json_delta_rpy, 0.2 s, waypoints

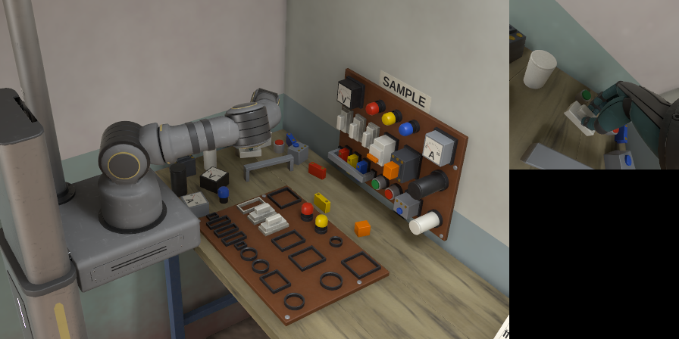R 519 239 69, 0 0 -100, 32 95 -1, 10, tips 13 25 104, 17 48 105, 4 48 105. Base. Camera -361 -1138 1081, 45 70 -56, 84 -54 0

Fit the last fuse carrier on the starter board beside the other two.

{"arm": {"position": {"x": -20.9, "y": -33.4, "z": 28.4}, "rotation": {"roll": 0.2, "pitch": 0.4, "yaw": 3.5}, "grip": 0.00, "thumb": {"thumb_x": 1.7, "thumb_y": 16.4, "thumb_z": -4.8}, "index": {"index_x": -0.5, "index_y": -9.9, "index_z": -3.9}, "middle": {"middle_x": 0.1, "middle_y": -6.7, "middle_z": -3.0}}, "base": {"forward": -0.2, "left": 0.1, "turn_left": 0.0}}
